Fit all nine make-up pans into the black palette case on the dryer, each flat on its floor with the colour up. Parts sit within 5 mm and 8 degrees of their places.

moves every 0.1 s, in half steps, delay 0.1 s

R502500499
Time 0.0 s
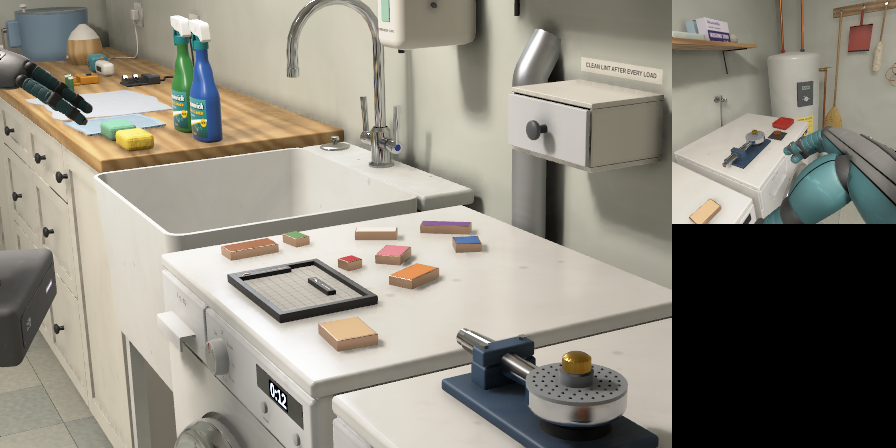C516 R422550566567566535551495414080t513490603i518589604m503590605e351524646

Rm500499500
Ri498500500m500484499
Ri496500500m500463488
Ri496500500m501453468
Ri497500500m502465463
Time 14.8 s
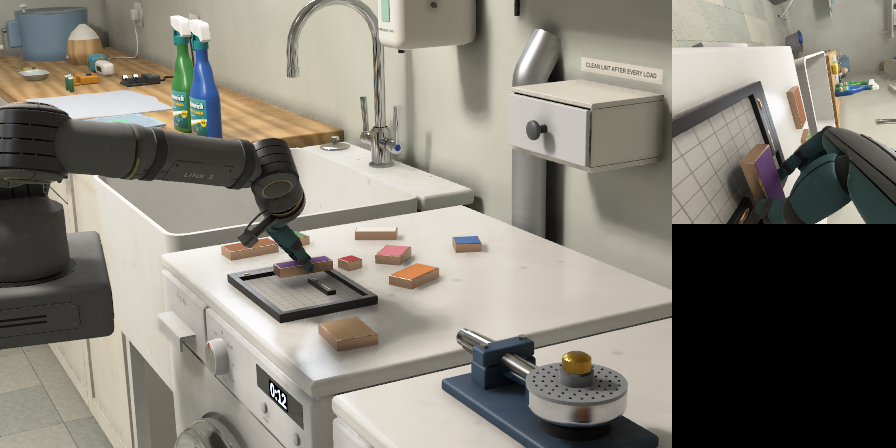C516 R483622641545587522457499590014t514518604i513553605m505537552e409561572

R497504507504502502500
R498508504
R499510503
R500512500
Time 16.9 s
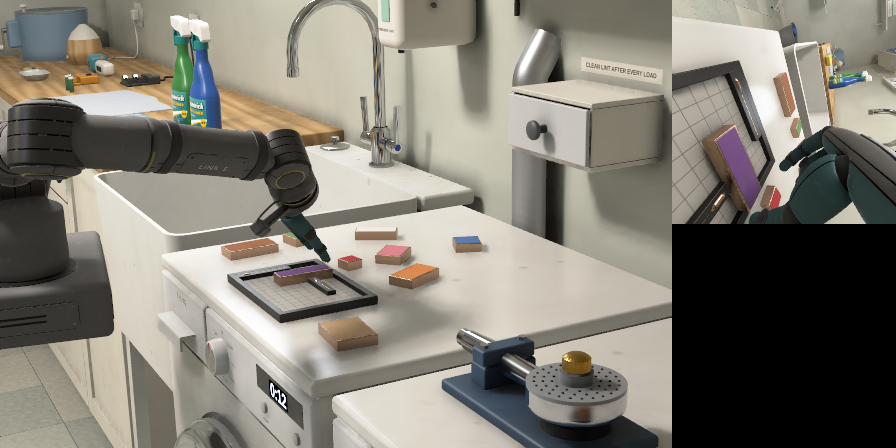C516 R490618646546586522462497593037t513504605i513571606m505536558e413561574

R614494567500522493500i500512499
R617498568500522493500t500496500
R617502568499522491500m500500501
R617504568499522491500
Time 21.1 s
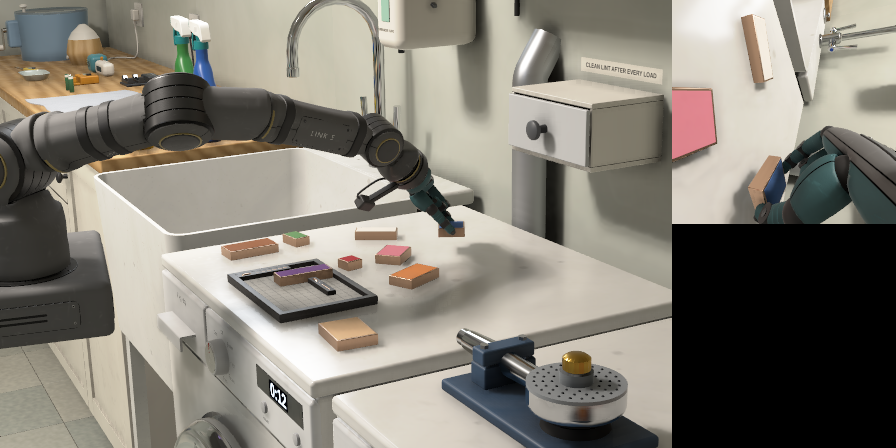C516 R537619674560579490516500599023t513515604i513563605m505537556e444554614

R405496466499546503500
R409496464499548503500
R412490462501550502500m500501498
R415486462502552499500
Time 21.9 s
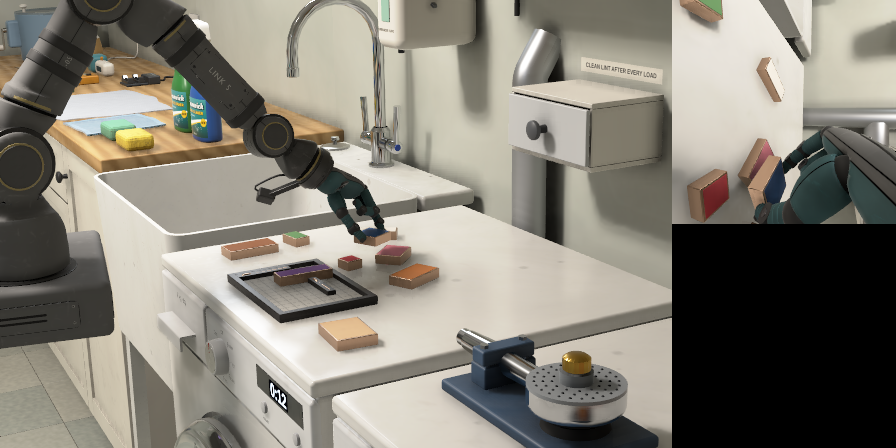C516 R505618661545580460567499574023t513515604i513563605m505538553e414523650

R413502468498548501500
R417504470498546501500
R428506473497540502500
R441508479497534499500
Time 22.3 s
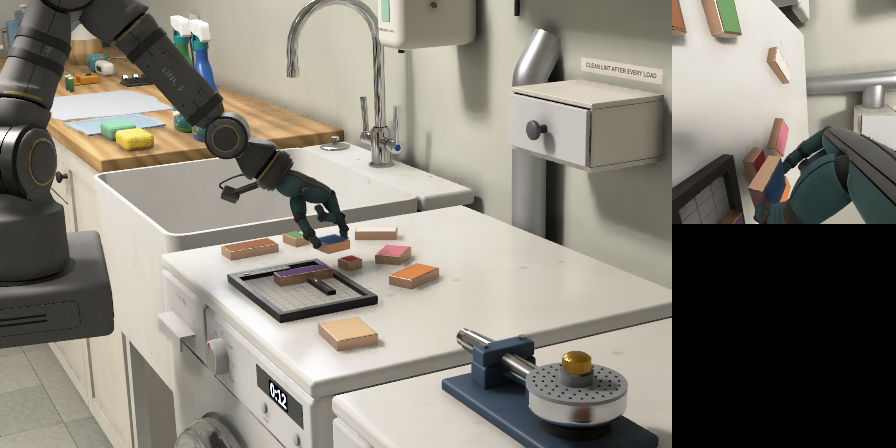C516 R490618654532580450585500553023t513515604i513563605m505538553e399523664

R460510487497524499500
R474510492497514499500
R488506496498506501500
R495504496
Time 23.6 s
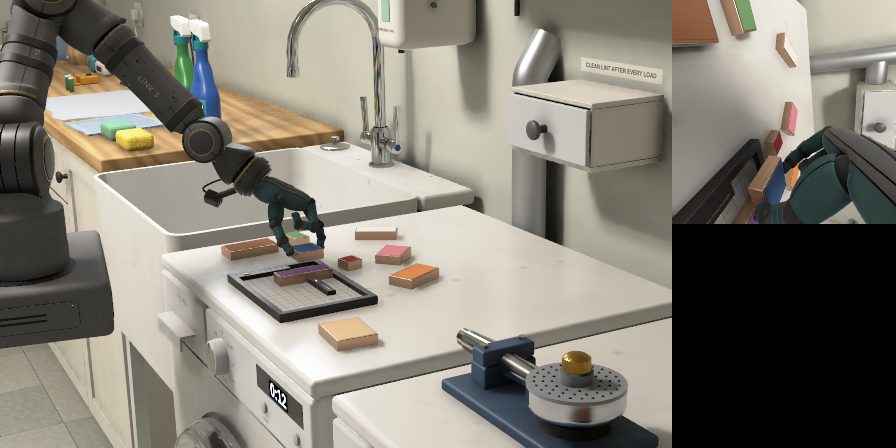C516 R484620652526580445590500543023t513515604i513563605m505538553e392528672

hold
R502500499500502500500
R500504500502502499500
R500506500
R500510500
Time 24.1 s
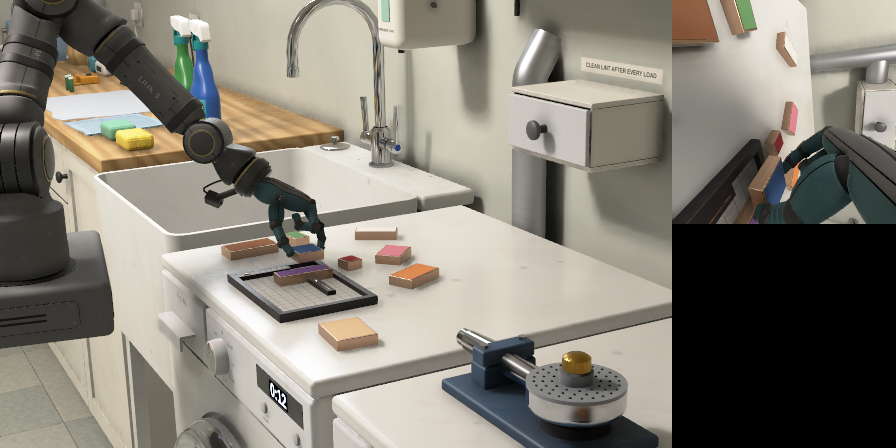C516 R484620653525580445591500542023t513515604i513563605m505538553e392528673

R502512499502500499500e515496491
R502514499e515496491
R502512499e514498492
R502512499e512502497
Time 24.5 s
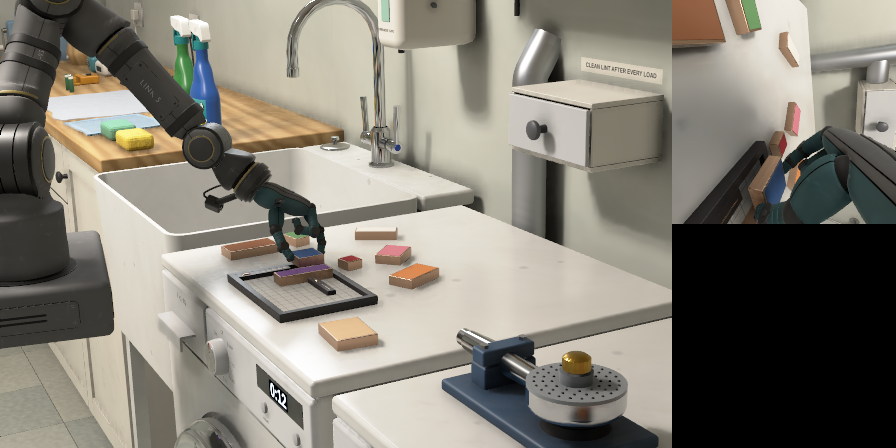C516 R484622653526580446591499542023t513515604i513563605m505538553e395528671

R502512499e512502500
Re509502499
hold
hold
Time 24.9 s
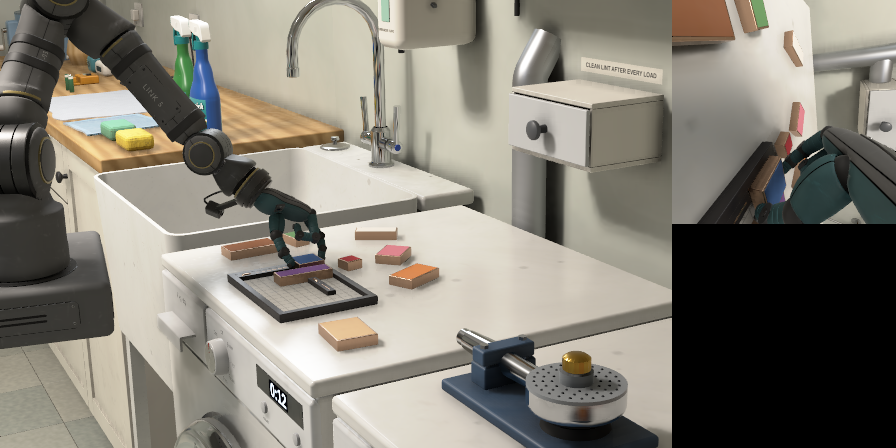C516 R484624653526580446591499542023t513514604i513563605m505538553e396528671

hold
R502502499t501506499i501494499
Rt500499500i500499500
Ri500501500
Rt500499500i500502500
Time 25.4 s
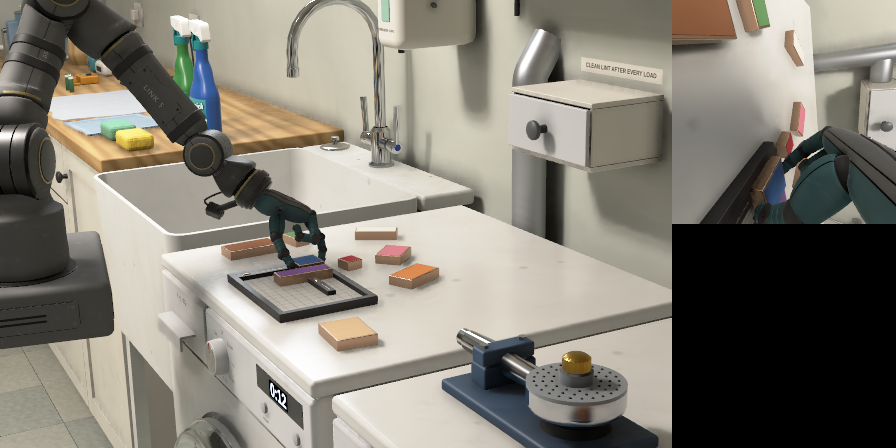C516 R485625653526580446591499542024t513513604i513564605m505538553e397528671

R501492497t500499500i500502500
R500484500t500497500i500503500
R499472503501504502500t500492500i500508500m500499504
R500466507505510504500t500487500i500513500m500499506
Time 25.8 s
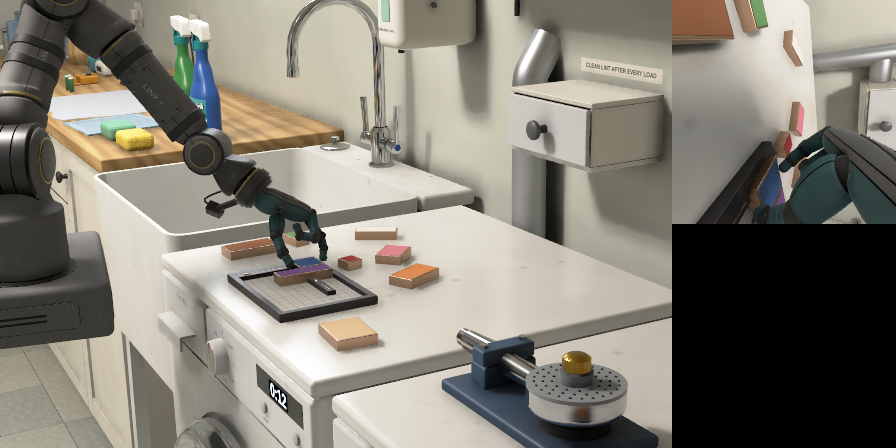C516 R485624653526580446591498542028t513512604i513566605m505538553e396528671

R500468516513520506500t500488500i500513500m500499507
R501476525519528508500m500500505
R502484534523534507500m500500504
R499488538525536506500
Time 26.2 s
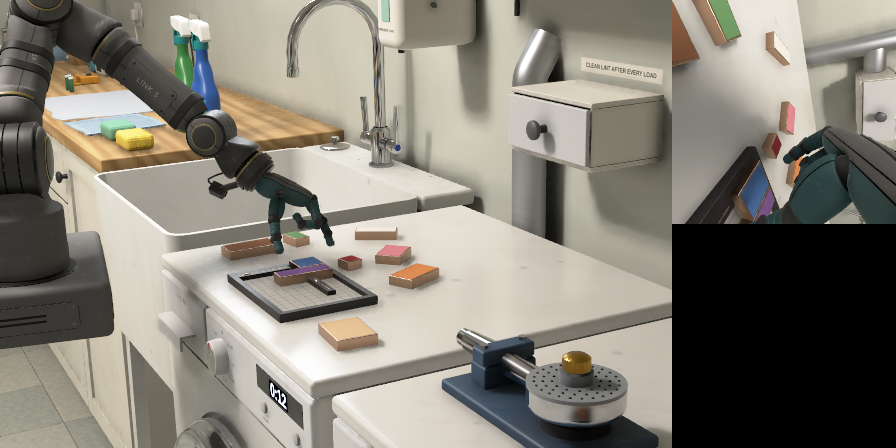C516 R484619655518584449595499533047t513499605i512581605m505536560e388534679

R499492538526538505500
R498494536527538502500
R498496536527538502500
R497498534526538501500
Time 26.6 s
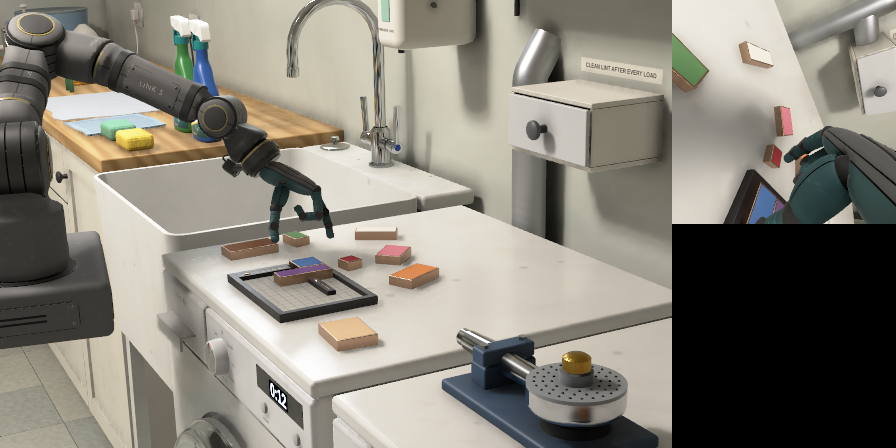C516 R483617662505592460599499511049t513497604i512581605m505536562e383547688

R499498533528538500500
R497500534527538498500e495536515
R497500534528538497500e494534513
R497500534527538495500
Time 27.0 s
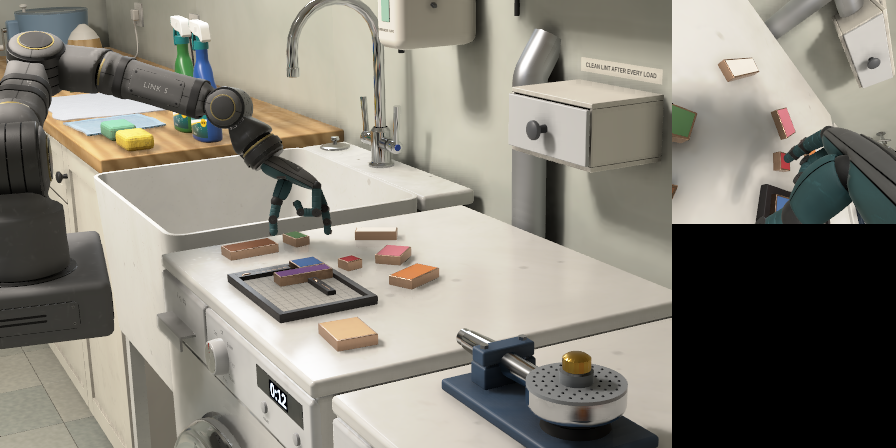C516 R482617670497597477599499485049t513497604i512581605m505536562e381556692

R497502534526538494500
R494502534525538492500
R494502534526538489500
R493504535526538489500
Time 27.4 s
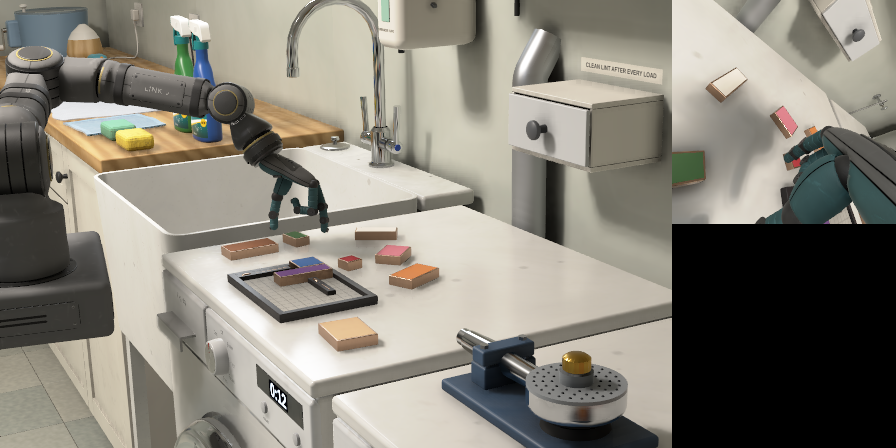C516 R482618676497600491594499465049t513497604i512581605m505536562e380559693

R494504534525538487500
R494506536524538486500
R494506536523538484500
R494508536523540484500
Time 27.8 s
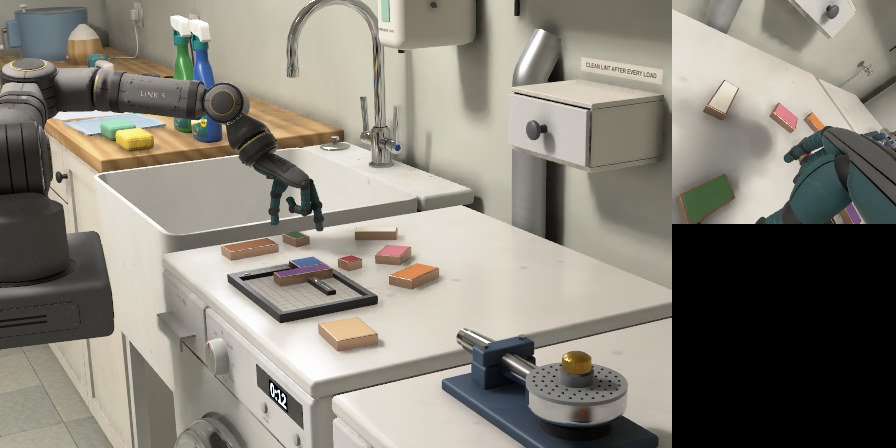C516 R480618684506599508582499442049t513497604i512581605m505536562e376566694

R493508535520538483500
R494510534519536482500
R494512529516532484500e482546501
R495512524512526486500e484542500
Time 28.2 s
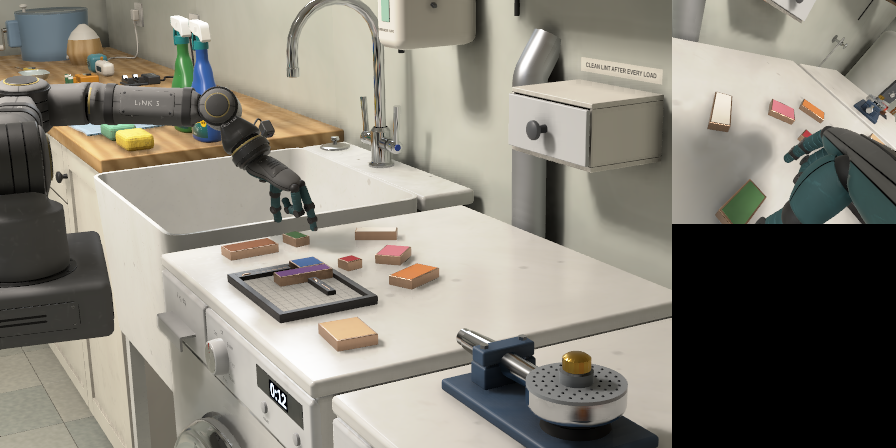C516 R480620690518597516568500427049t513497604i512581605m505536562e373571695

R497512518508520490500e488532500
R497512511506512494500e493522500
Re497512499
R501506502502502499500
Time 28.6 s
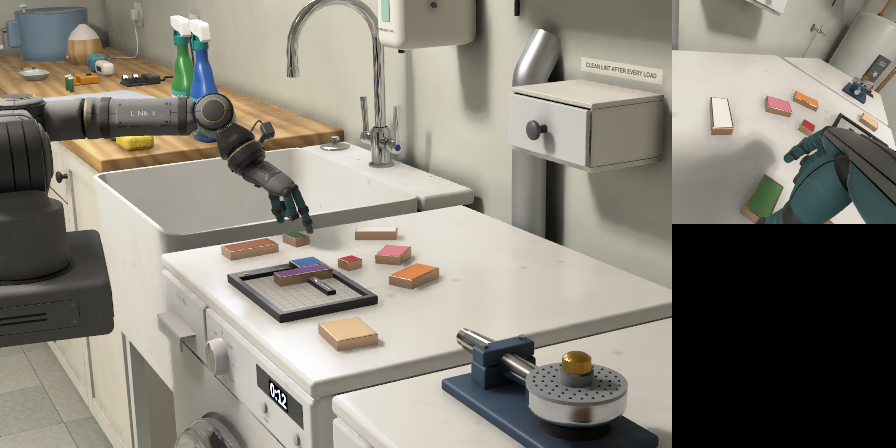C516 R479622693527594519558500418049t513497604i512581605m505536562e371577695

hold
hold
hold
R503516498t500503500i500498500
R503528498t500509500i500492500
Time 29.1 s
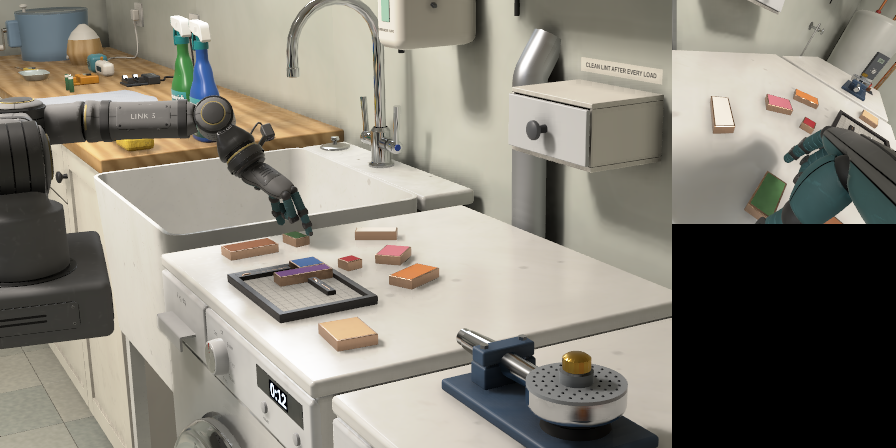C516 R479623694528594519557500418049t513497604i512581605m505536562e371578695

R503528498t500512500i500489500
R502516499t500512500i500489500
Rt500511500i500489500
Rt500499500i500499500
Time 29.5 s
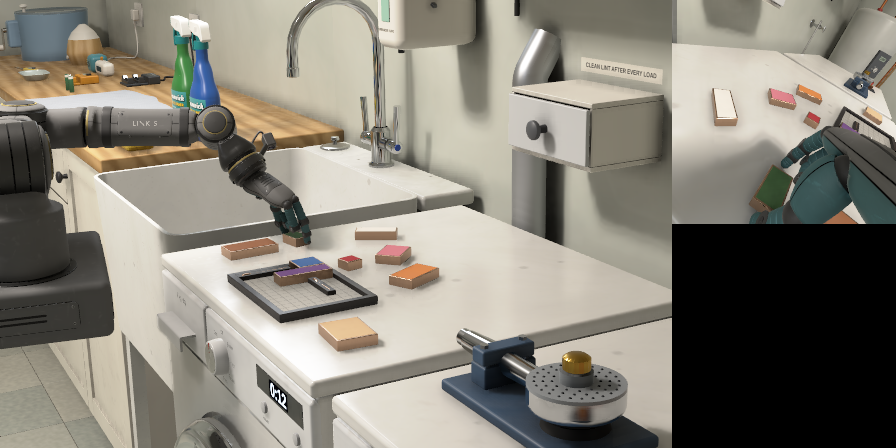C516 R479627694528594519557500418030t513510605i513569606m505536562e371580695

Rt500504500i500495500m500500499
Rt500502500i500495500m500501500
hold
R501498497t500501500i500498500m500500501
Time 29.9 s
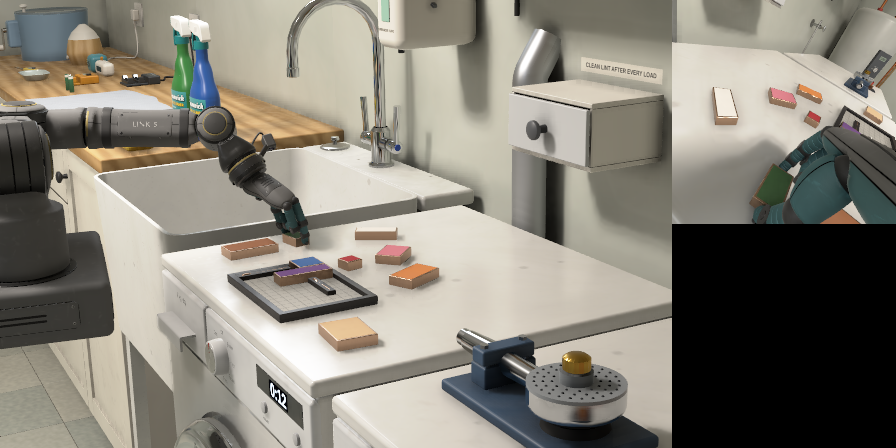C516 R479627694528594519557500418025t513513605i512565606m505536562e371580695

R501492497t500506499i501495499m500500499
R501482497t500510498i501491498m500500497
R499472491500496500500t500511498i501489498
R499466482500488500500t501512498i501488498m500500497
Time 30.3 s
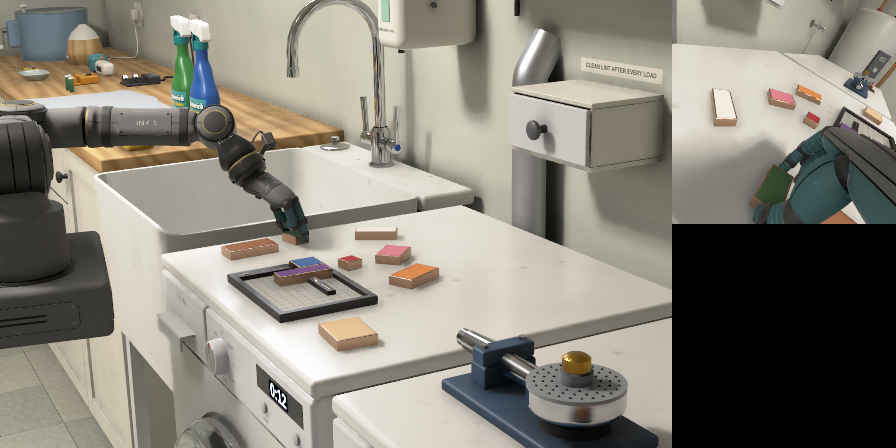C516 R479625694528594519557500418023t512514604i513563605m505537560e371578695

R498470469501476502500m500500497
R498476457501466502500
R496484446500460500500m500500497e488430488
R496486442500456500500e494420485
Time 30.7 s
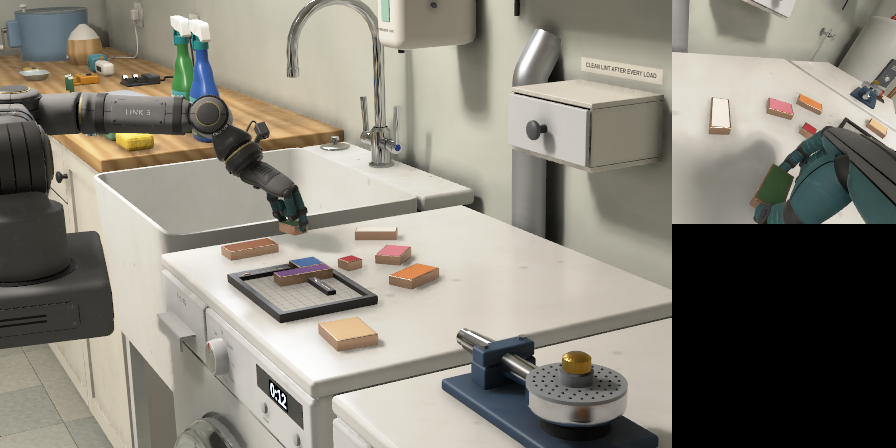C516 R479621690525594523566501425023t513514604i513563605m505537557e370572694

R494490439499454498500e508408479
R495492438500454500500m500500498e522402475
R495494438499454498500e533412473
R495494438498454501500e541434478
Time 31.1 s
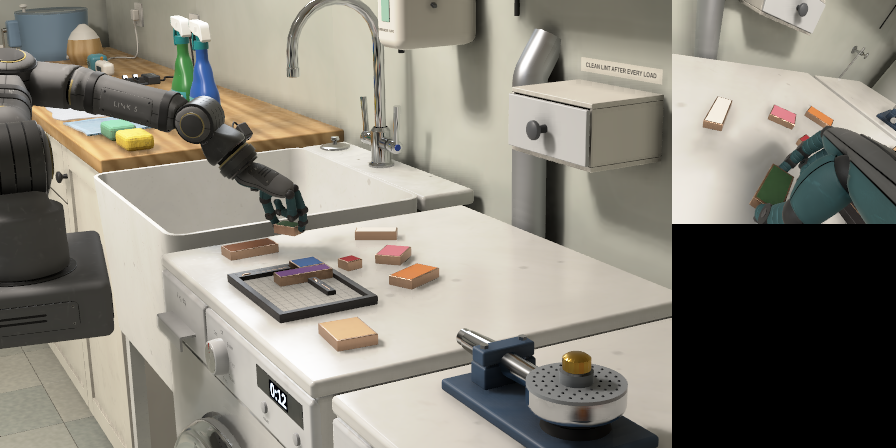C516 R477619679517594530586501448023t513514604i512563605m505537554e372553690

R494494439498454501500m500501499e547460488
R495496440498452501500
R496496442499452498500
R497496441501452497500
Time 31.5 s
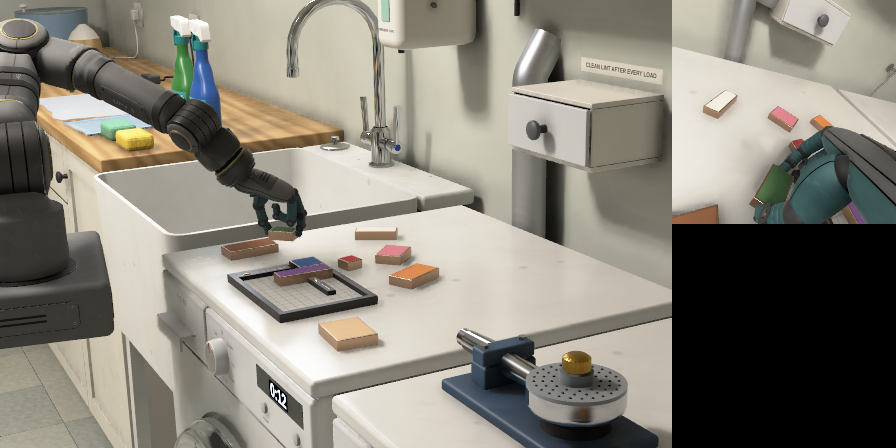C516 R475618668508594533596501474024t513514604i512563605m505538553e381547688

R496496439501452497500
R495498440500452500500
R495500440500452500500
R496502442500454500500
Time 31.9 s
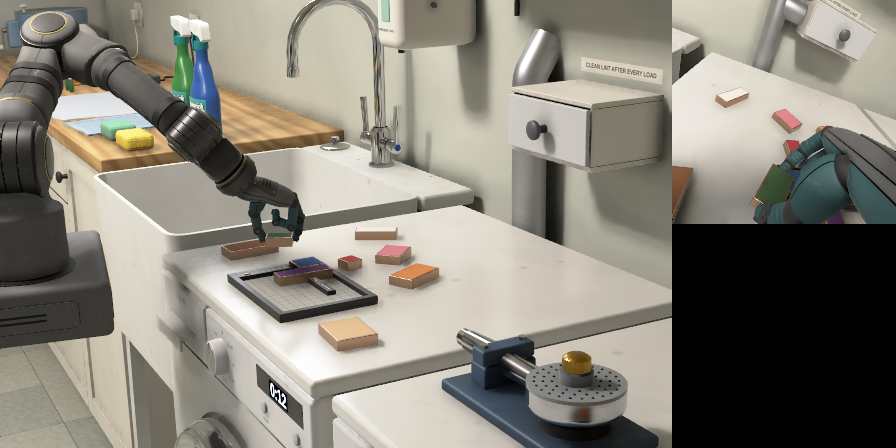C516 R475617660501594534600500498024t513514604i512563605m505538553e392546687

R496504442500454500500
R495504445498456501500
R496506451500460500500
R496506458501468502500
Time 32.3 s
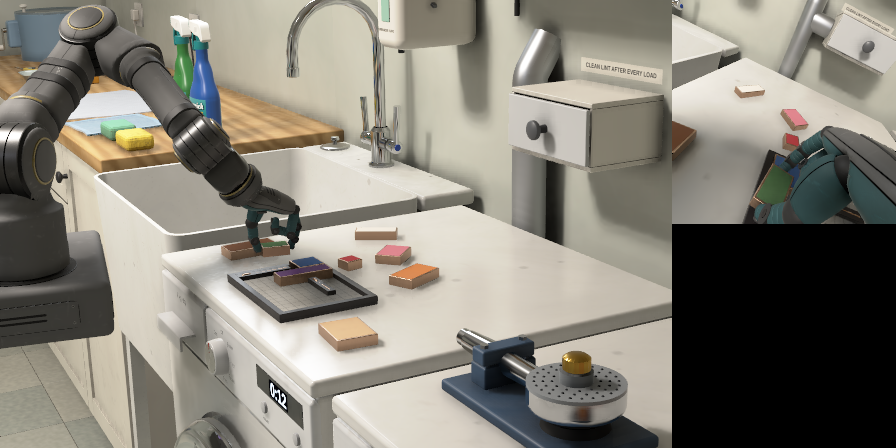C516 R473618649490594532596500529024t513514604i512563605m505538553e412544680

R498510469501478502500
R498510480501486502500
R499508491500492500500
hold
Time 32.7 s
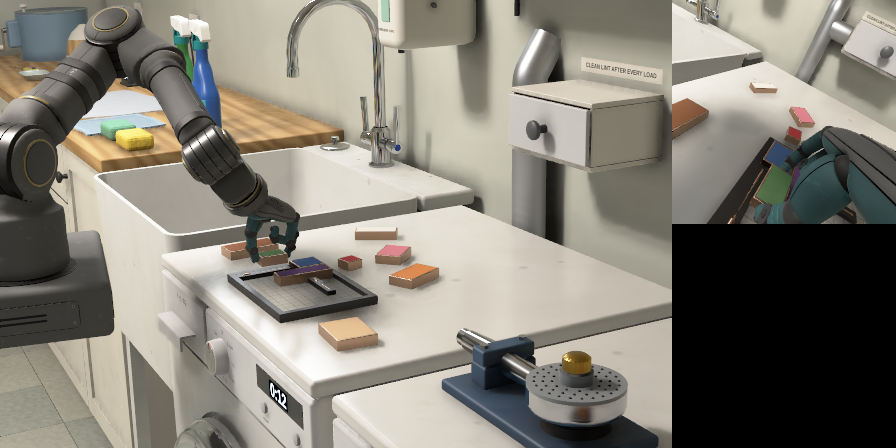C516 R472620644486594531591500541024t513514604i512563605m505538553e418544676

hold
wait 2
R500502500497500499500
R498506501e496510509
R498510501
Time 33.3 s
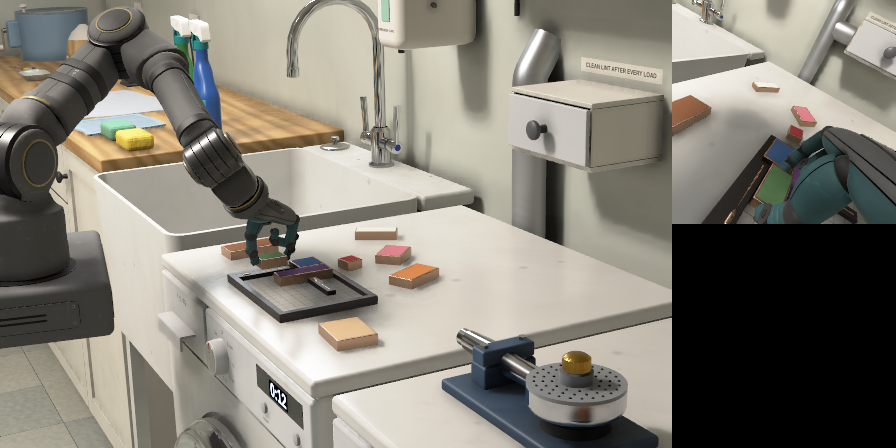C516 R472620644486594530591500542024t513514604i512563605m505538553e419544676

R500512500
R502512499
R502512499
R502512499
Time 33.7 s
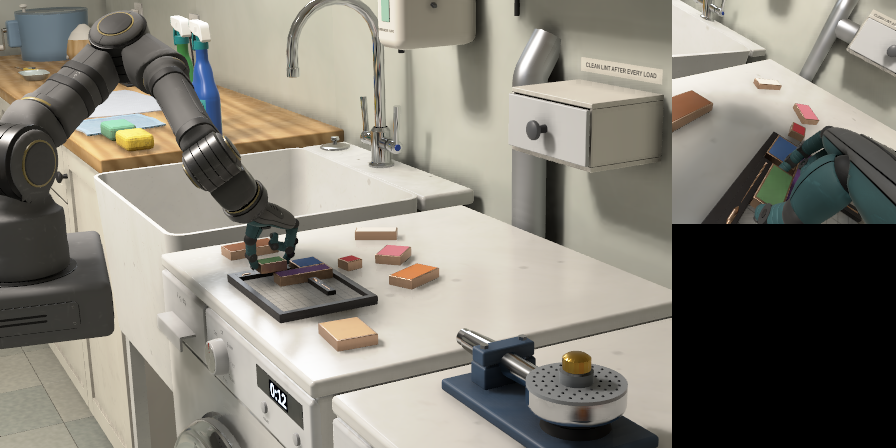C516 R472622644486594530591500542024t513514604i512563605m505538553e419546676

R500512500
R500512500
R499510498
hold
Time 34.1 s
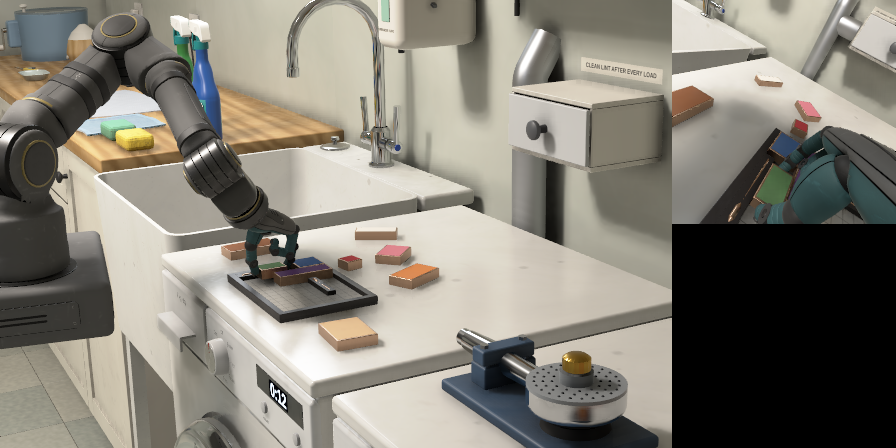C516 R472624644486594530591500542024t513514604i512563605m505538553e420547676

R500504500
hold
hold
R502500499
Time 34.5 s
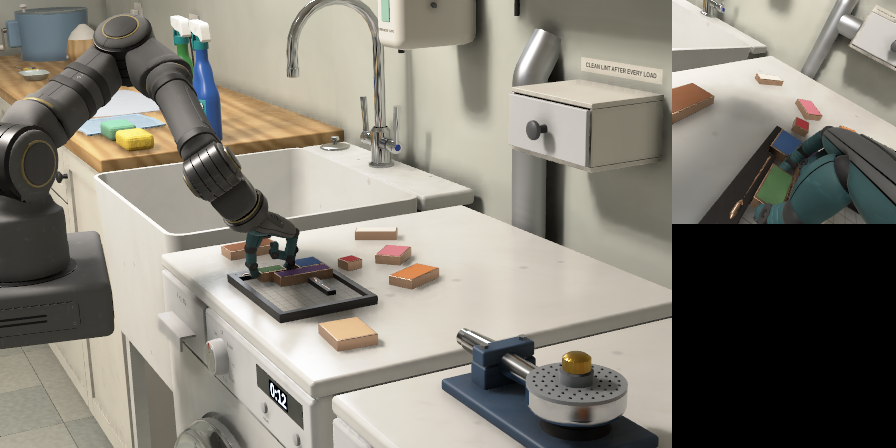C516 R472625644486594530591500542024t513514604i512563605m505538553e420547676

Rt501508499i501491499
Rt500503500i500497500
R502502499t500499500i500501500
Rt500499500i500501500
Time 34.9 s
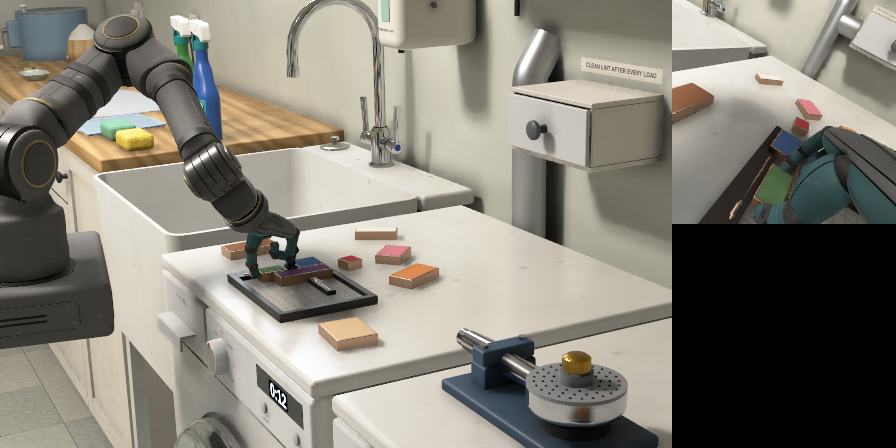C516 R472625644486594530591500542025t513513604i512564606m505538553e420547676

R501500497501500497500t500498500i500502500
R498496497506500487500t500498500i500502500
R496494498512500474500t500497500i500503500
R495490496516500465500t500499500m500499502
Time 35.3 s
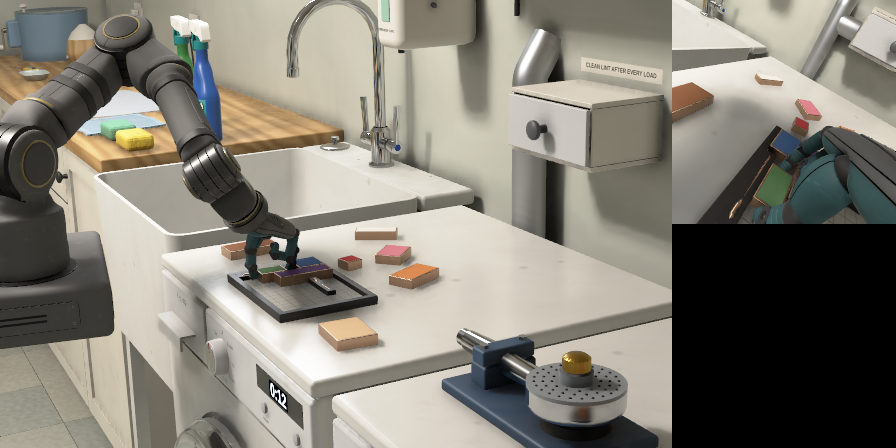C516 R472625644488595530591498542028t513512604i512566606m505538553e421547676

R495490496516500465500m500499505
R504492500512500474500m500498506
R512496504m500499506e508504498
R519500508m500500504
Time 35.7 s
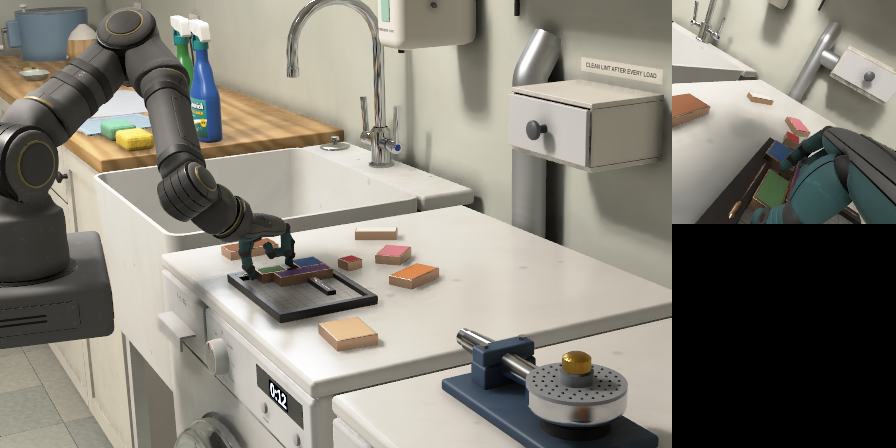C516 R472624644506592539588477541029t513510604i512568606m505536557e423545672

R520500509
R520500509
R517500506
hold
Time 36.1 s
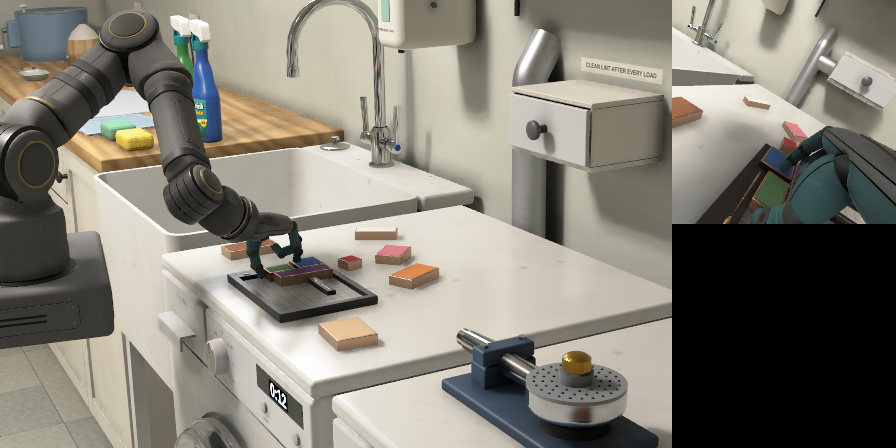C516 R476624645508591540588475541029t513510604i512568606m505536561e423546673

hold
hold
R502490499t500498500i500503500
R503482501t500491500i500508500m500500501
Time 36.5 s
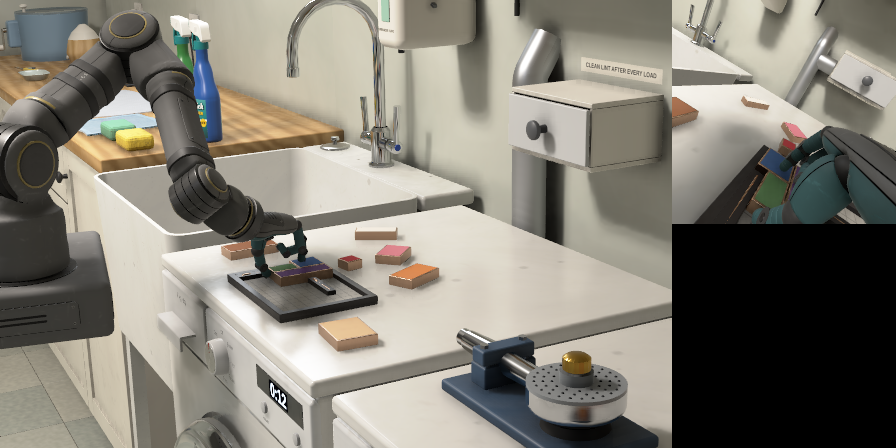C516 R477624646508591540588475541029t513510604i512568606m505536561e423546673

R509470504496498500500t500484500i500513500
R518464510490492499500t500484500i500513500
R536468521482484497500i500510499
R550478529475478494500t500497499
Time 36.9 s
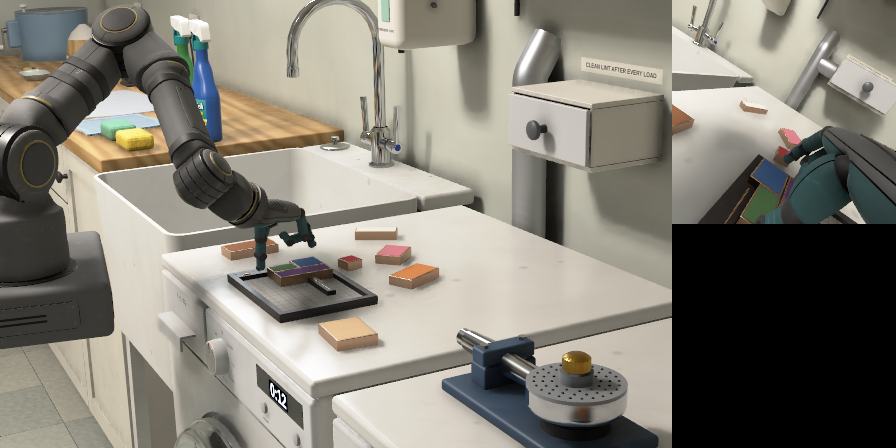C516 R479618647507593535586476546055t513492604i512584605m505536562e420543674

R562488533470474492500i501502500e493524523
R566492537467470492500e498530524
R567496539466470490500e503536521
R567498539467470487500
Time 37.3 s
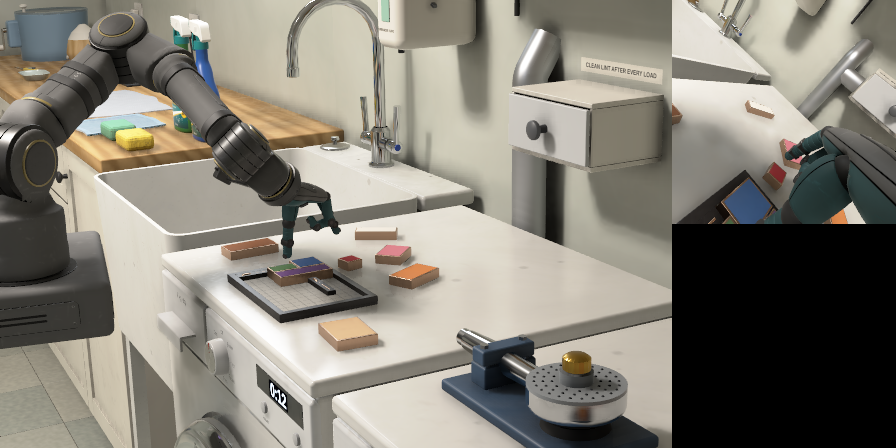C516 R489617652506598521577482561056t512493604i513586605m505536562e419546677

R566502537467470484500
R566504537469468483500
R566506537471468482500
R565508538472468480500
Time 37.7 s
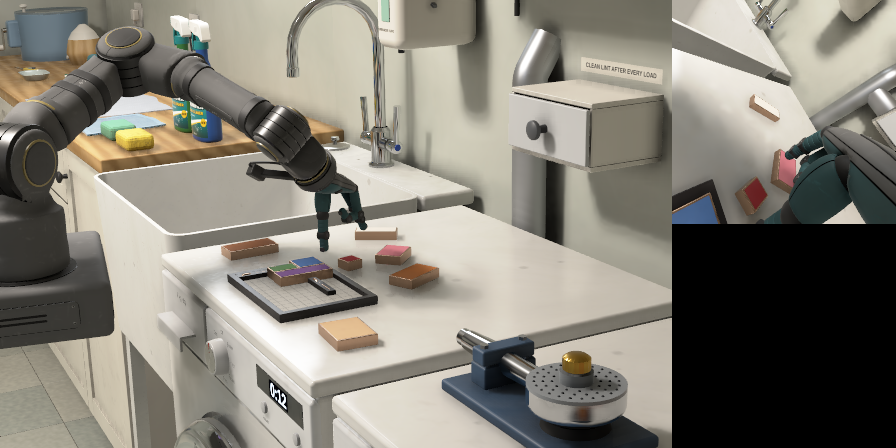C516 R501617658512599503563490577056t512493604i513586605m505536562e420552680

R564510537473470479500e514540508
R560512534475472478500
R553514531479474480500
R545516524484478481500
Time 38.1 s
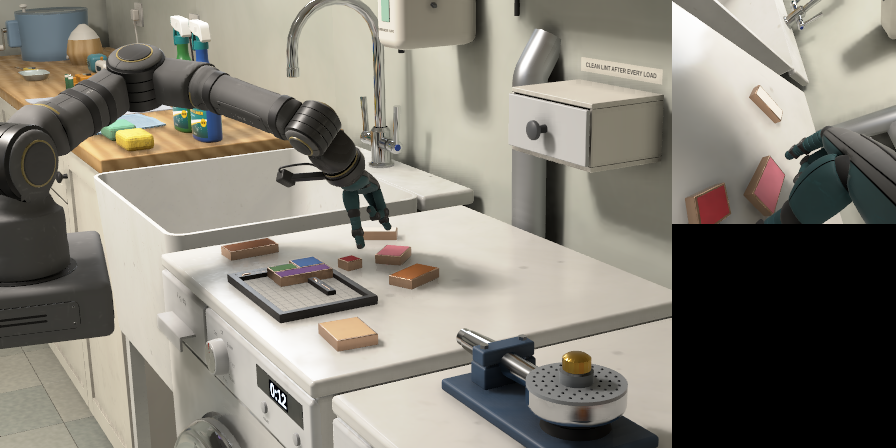C516 R512619664525596490547497588056t512493604i513586605m505536562e423558680

R533516516489484486500
R520516509492492491500
R510510506497496495500
hold
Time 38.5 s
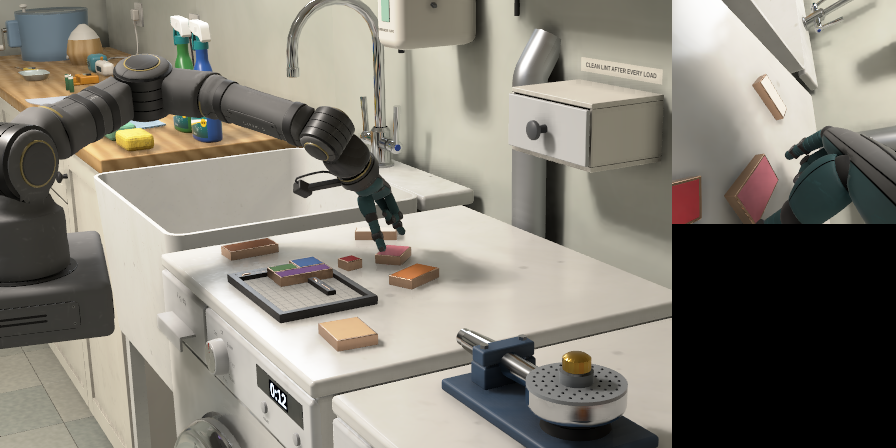C516 R518622667533593486538500592056t512493604i513586605m505536562e425562680

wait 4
R501498497
hold
hold
R499498498e500482493
Re503450477
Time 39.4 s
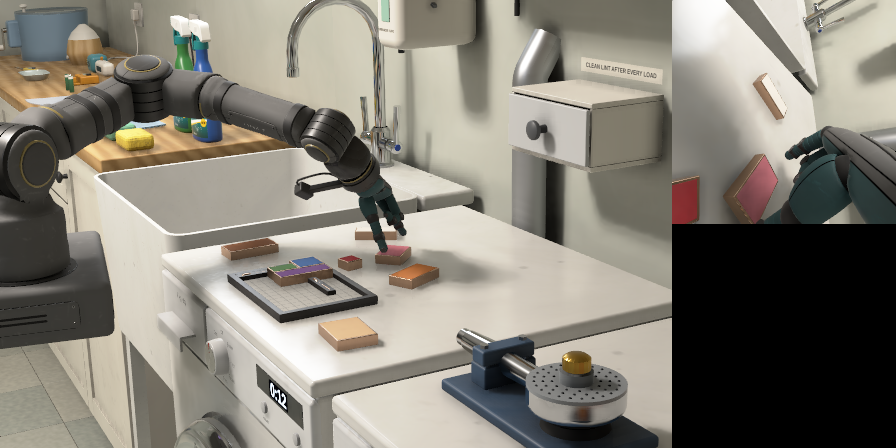C516 R518622667534593486538500592056t512493604i513586605m505536562e425563680

Re506420459
R501498497e508410444
Re509412434
Re510422427
